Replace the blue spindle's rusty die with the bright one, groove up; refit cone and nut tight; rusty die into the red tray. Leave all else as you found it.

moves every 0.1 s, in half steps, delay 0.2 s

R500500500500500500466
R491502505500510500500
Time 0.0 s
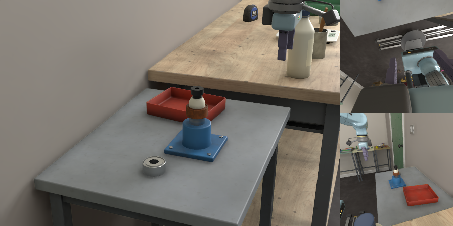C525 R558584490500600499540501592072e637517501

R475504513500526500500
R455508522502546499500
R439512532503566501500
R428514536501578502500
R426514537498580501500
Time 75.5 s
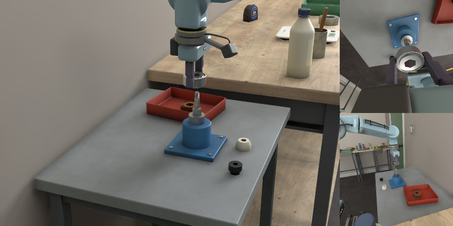C525 R513604504500600500539500592050e593540505

hold
R499498498
R499502498500502500500
R500514500
R500530500
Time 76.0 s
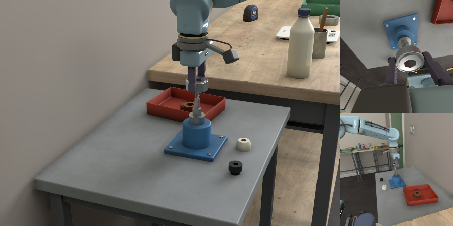C525 R513607505500600500540500592050e593540506

R500542500e492508507
R500546500e490508508
R501536502e493508505
R502524499
R502518499
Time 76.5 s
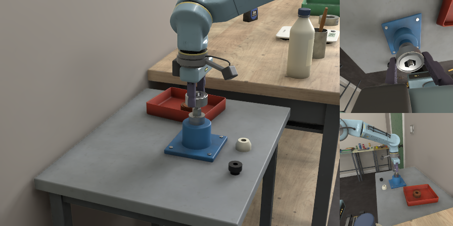C525 R513618505500600500540500591050e591542507

R500518500
R500520500
R500514500
R500506500
hold
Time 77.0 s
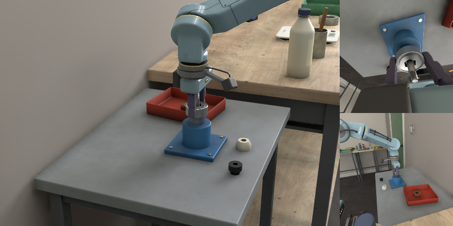C525 R514623505500600500541500591050e590544507

hold
R500502500500500500511
hold
R500502500
hold
hold
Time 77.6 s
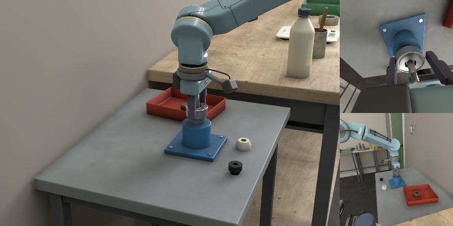C525 R513623505500600500541500591061e590544507

hold
R499480496
R501460496
R513448495
R531454498500500500486
R561482498
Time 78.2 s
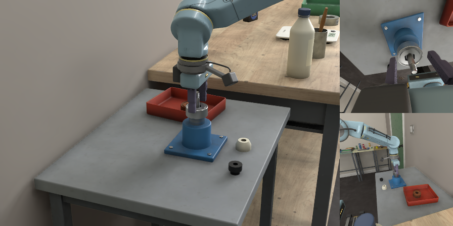C525 R514618504500600500541500591061e591543507

R583514496
R588542497
R582560497500498500500
R564576496
R545578497
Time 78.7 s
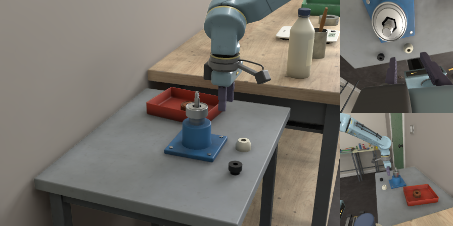C525 R533620504500600500540500591047e604532506

R527570499
R511548500
R502524499
hold
hold
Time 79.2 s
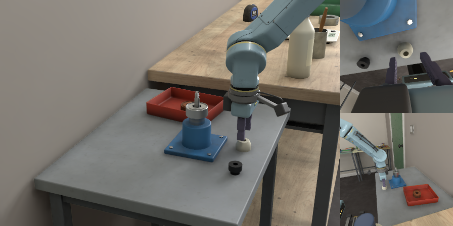C525 R541637503500600500540500592047e603533506

hold
R500512500
R501524502
R501530502
R501526502
R501520504
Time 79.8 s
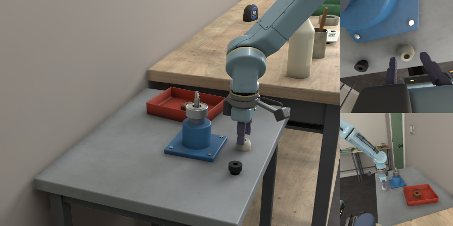C525 R541640503500600500540500592047e602534506

R501514504
R501506502
R500502500
R500500500500500500486
hold
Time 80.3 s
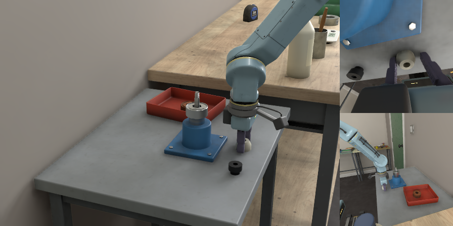C525 R542645504500600500540500592047e599536507

hold
hold
hold
hold
R500484500500500500495
R498462501
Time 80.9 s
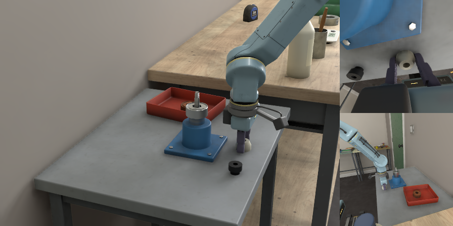C525 R542645504500600500540500592036e599536507

R494438502
R490422501
R482410502
R471410502
R457412504
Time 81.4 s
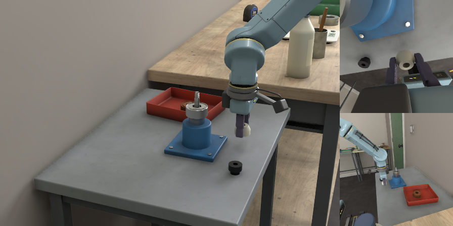C525 R540630504500600500540500592036e607530507

R449418505
R439426507
R429436508
R428464506
R434490506
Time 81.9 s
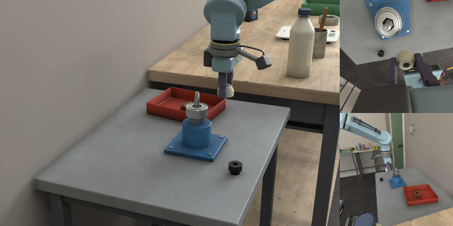C525 R528609505500600500540500592036e606531507

R455514503
R477526502
R494520500
R498508501
hold
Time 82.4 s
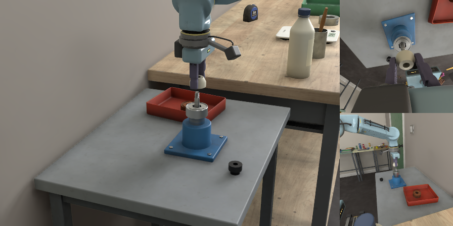C525 R514607507500600500540500592036e594540507

hold
R500512500
R500522500
R500528500
R500526500
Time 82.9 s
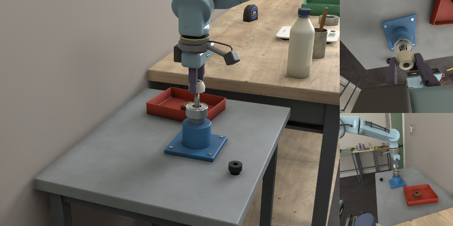C525 R514610507500600500540500592036e594540507

R500526500
R500526500
R499526498
R500520500
R500510500
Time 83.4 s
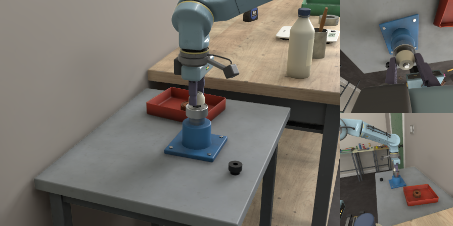C525 R514617507500600500540500592036e592542508

hold
hold
R500502500500500500511
hold
hold
hold
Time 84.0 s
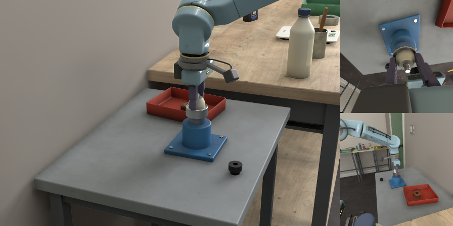C525 R514618507500600500540500592036e592542508

hold
hold
R499482496
R500462489
R511450477
R523450464500500500491
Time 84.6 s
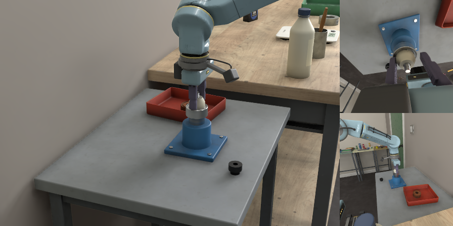C525 R514616506500600500540500592047e593541507

R538472444
R546502427
R547530424
R546548431
R541564437
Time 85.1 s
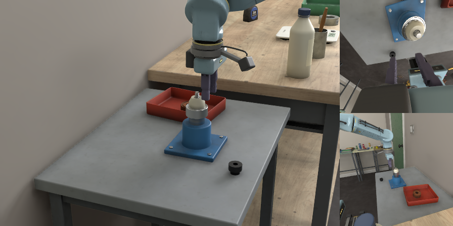C525 R523610492500600500540500592038e601534500

R536574445
R525580462
R519582474
R510568486
R504546494500498500500
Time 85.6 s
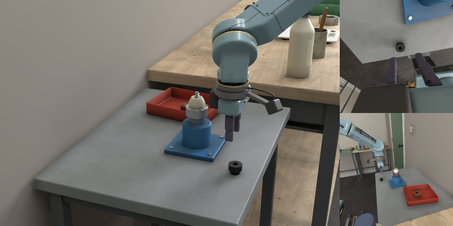C525 R532627478500600500540500592038e601535495

R502522499
R500506500
hold
hold
R500514500500502500500
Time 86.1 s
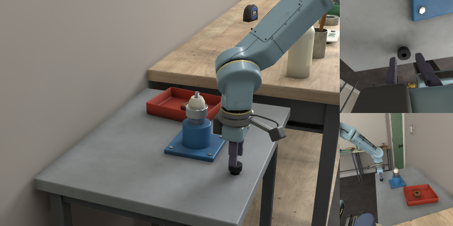C525 R533637476500600500539500592038e597538494

R500528500
R501530502
R501520504
R503510503
hold
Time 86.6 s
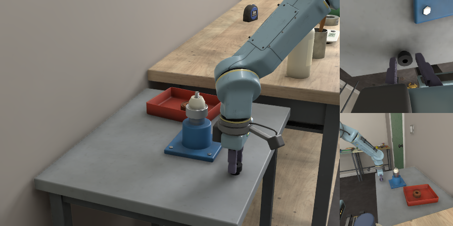C525 R534643477500600500540500592038e594540493

R500500500
R498500501500500500486
hold
hold
hold
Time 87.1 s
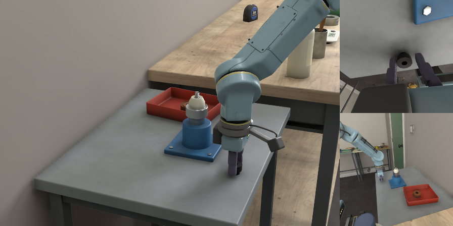C525 R534643477500600500540500592030e594540493

hold
R500500500500500500494
hold
hold
R501482502
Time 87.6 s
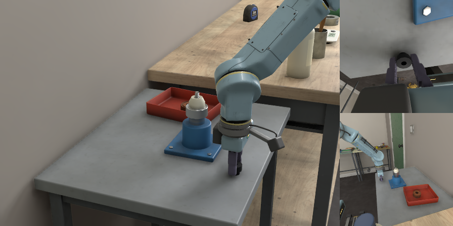C525 R534643477500600500540500592028e594540493

R499462503
R494438513
R485422524
R477416536
R471418544
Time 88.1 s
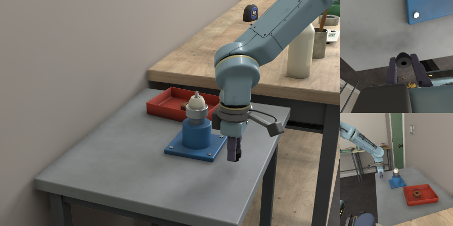C525 R532631480500600500540500592028e599536496

R466422554
R464426559
R461434563
R459442565
R459456565
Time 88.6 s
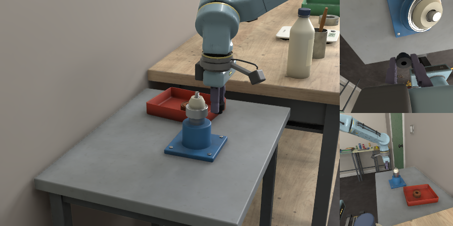C525 R524612493500600500540500592028e601534501

R463476558
R474502541
R486520522
hold
R500504500
